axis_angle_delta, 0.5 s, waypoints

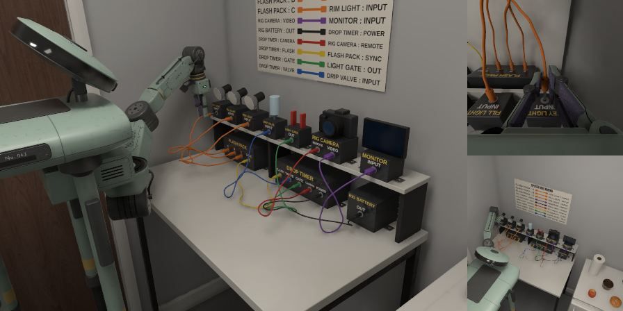R 714 407 208, 10 0 -99, -2 100 0, 12. Base. Camera -32 -965 630, 50 78 -37, 83 -56 -6

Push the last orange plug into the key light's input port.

position: 1.9 0.0 0.0; rotation: 0.21 -0.13 0.97 0.3; gripper: 0.0
base: 0.0 0.0 0.0
